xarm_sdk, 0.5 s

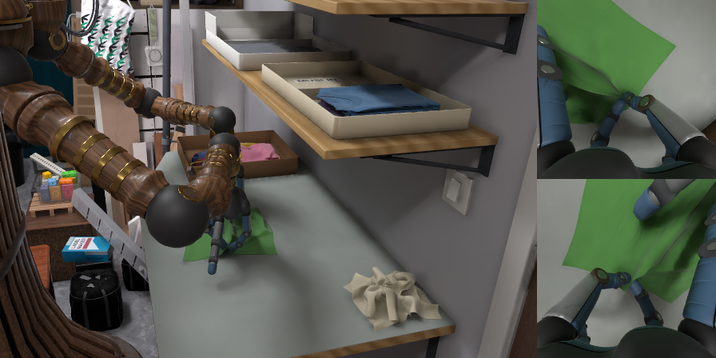R 539 -103 823, 0 0 -100, 93 -36 0, 0, tips 0 -2 173, 146 0 158, 0 18 176, -146 0 158. L 564 137 823, 0 0 -100, -93 35 0, 0, tips 0 3 179, 144 0 160, 1 -14 175, -146 0 158. Camera 379 -1275 1552, 21 89 -41, 98 -22 3
right.set_servo_cartesian([538.9, -102.8, 823.2, -180.0, 0.3, 68.9])
right.set_gripper_position(2)
right.move_thumb(0.0, -2.0, 173.2)
right.move_index(145.7, -0.1, 157.6)
right.move_middle(0.0, 18.0, 175.9)
right.move_ring(-145.8, 0.0, 157.5)
left.set_servo_cartesian([564.3, 136.8, 823.1, 179.9, -0.1, -110.8])
left.set_gripper_position(0)
left.move_thumb(0.0, 2.9, 179.1)
left.move_index(143.8, 0.1, 159.6)
left.move_middle(0.9, -14.1, 174.7)
left.move_ring(-145.8, -0.1, 157.7)

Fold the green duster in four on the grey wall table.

right.set_servo_cartesian([517.7, -99.4, 874.1, -181.4, -0.3, 66.8])
right.set_gripper_position(0)
right.move_thumb(0.0, 10.9, 163.7)
right.move_index(146.6, -0.1, 156.8)
right.move_middle(-0.1, 5.4, 169.5)
right.move_ring(-145.6, 0.0, 157.3)
left.set_servo_cartesian([553.4, 139.3, 871.1, 181.1, 0.3, -112.9])
left.move_thumb(0.0, -10.8, 170.9)
left.move_index(146.7, 0.1, 156.8)
left.move_middle(-0.2, -1.7, 167.1)
left.move_ring(-145.7, -0.1, 157.8)
